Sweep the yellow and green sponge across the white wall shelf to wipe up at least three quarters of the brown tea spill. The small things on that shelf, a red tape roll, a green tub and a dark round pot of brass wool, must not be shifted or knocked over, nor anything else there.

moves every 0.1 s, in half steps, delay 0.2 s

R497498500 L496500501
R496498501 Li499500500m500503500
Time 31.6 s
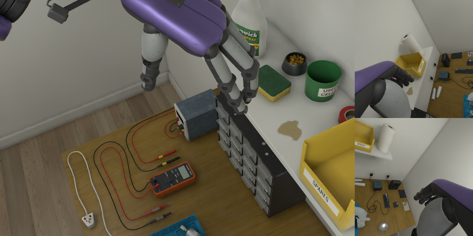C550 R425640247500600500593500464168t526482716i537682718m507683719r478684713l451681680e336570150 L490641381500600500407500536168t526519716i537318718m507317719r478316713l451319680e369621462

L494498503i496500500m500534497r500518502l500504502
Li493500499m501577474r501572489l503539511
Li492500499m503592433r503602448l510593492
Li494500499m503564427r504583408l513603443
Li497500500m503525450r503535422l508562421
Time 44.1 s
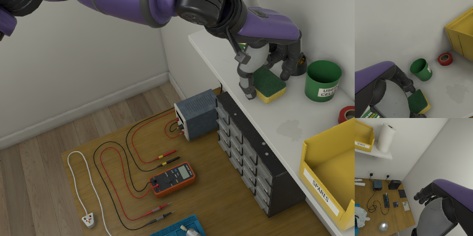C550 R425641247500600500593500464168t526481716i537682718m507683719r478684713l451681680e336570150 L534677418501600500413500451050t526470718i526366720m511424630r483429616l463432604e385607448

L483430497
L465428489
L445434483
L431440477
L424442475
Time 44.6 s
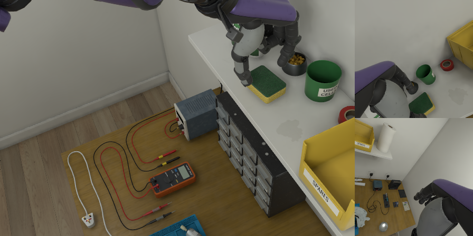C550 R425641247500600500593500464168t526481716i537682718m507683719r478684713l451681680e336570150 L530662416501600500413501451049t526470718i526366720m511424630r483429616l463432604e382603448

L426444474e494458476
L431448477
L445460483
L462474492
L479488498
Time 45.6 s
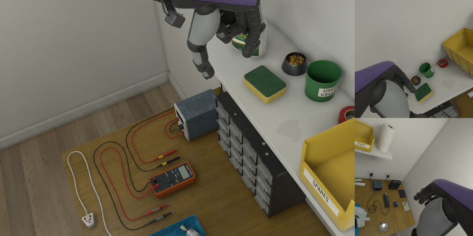C550 R425641247500600500593500464168t526481716i537682718m507683719r478684713l451681680e336570150 L509645407501600500413501450049t526470718i526366720m511424630r483429616l463432604e369598451

hold
L493498501
hold
hold
hold
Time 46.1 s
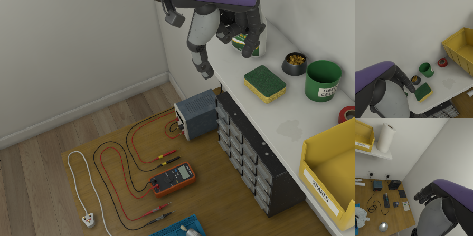C550 R425641247500600500593500464168t526481716i537682718m507683719r478684713l451681680e336570150 L509645407501600500413501451049t526470718i526366720m511424630r483429616l463432604e369598451

hold
hold
hold
hold
hold
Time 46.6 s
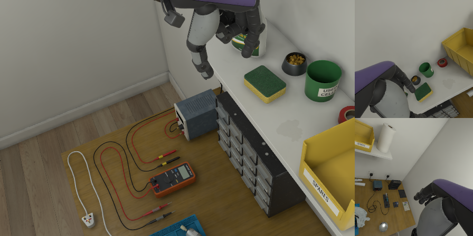C550 R425641247500600500593500464168t526481716i537682718m507683719r478684713l451681680e336570150 L509645407501600500413501451049t526470718i526366720m511424630r483429616l463432604e369598451

hold
hold
hold
hold
hold
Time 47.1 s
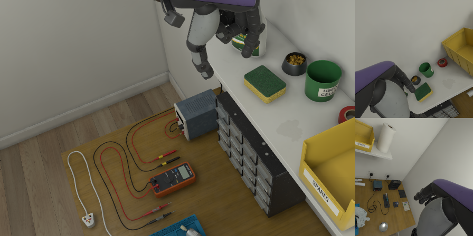C550 R425641247500600500593500464168t526481716i537682718m507683719r478684713l451681680e336570150 L509645407501600500413501451049t526470718i526366720m511424630r483429616l463432604e369598451

hold
hold
hold
hold
hold
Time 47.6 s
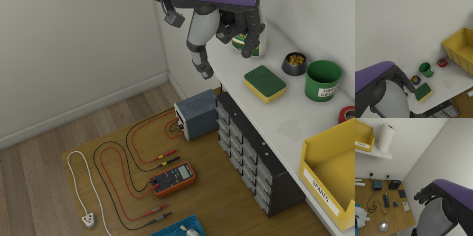C550 R425641247500600500593500464168t526481716i537682718m507683719r478684713l451681680e336570150 L509645407501600500413501451049t526470718i526366720m511424630r483429616l463432604e369598451

done
